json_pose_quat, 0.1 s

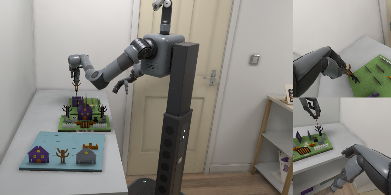R 430 -110 78, -10 52 -85, 99 2 -10, 96, tips 17 -13 122, 29 106 123, 6 107 125, -18 107 121. L 639 143 160, 5 -8 -100, -70 71 -10, 0, tips 16 -40 123, 24 -53 125, 6 -54 124, -14 -43 56. Base. Camera -811 1639 764, 47 -82 -32, -85 -52 9
{"right": {"position": [0.430, -0.110, 0.078], "rotation": [0.229, -0.682, -0.677, -0.154], "gripper": 0.096, "thumb": [0.017, -0.013, 0.122], "index": [0.029, 0.106, 0.123], "middle": [0.006, 0.107, 0.125], "ring": [-0.018, 0.107, 0.121]}, "left": {"position": [0.639, 0.143, 0.160], "rotation": [0.009, -0.377, 0.925, -0.048], "gripper": 0.000, "thumb": [0.016, -0.040, 0.123], "index": [0.024, -0.053, 0.125], "middle": [0.006, -0.054, 0.124], "ring": [-0.014, -0.043, 0.056]}, "base": [0.000, 0.000, 0.000]}

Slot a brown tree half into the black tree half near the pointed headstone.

{"right": {"position": [0.431, -0.110, 0.078], "rotation": [0.228, -0.683, -0.677, -0.154]}, "left": {"position": [0.639, 0.143, 0.152], "rotation": [0.008, -0.376, 0.925, -0.046], "thumb": [0.021, -0.067, 0.110], "index": [0.022, -0.035, 0.116], "middle": [0.006, -0.043, 0.118], "ring": [-0.013, -0.043, 0.056]}}
